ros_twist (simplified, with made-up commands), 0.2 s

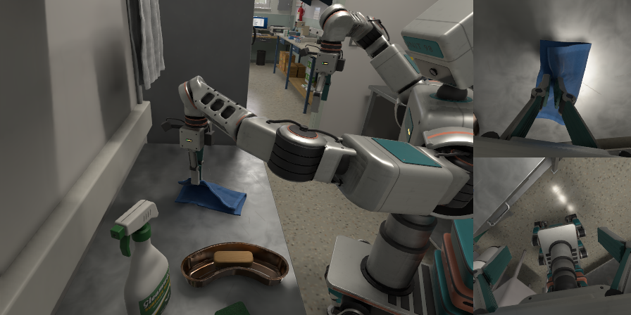R 419 -12 1175, 0 0 -100, 0 -100 0, 144. L 690 344 988, 0 0 -100, 16 -99 0, 8. Camera 280 980 1474, 35 -80 -48, -90 -43 6

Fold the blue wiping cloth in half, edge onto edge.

right_twist: {linear: {x: 0.000, y: 0.000, z: 0.000}, angular: {x: 0.00, y: 0.00, z: 0.00}}
right_gripper: {position: 0.144}
left_twist: {linear: {x: -0.002, y: 0.011, z: 0.002}, angular: {x: 0.00, y: 0.00, z: 0.00}}
left_gripper: {position: 0.004}
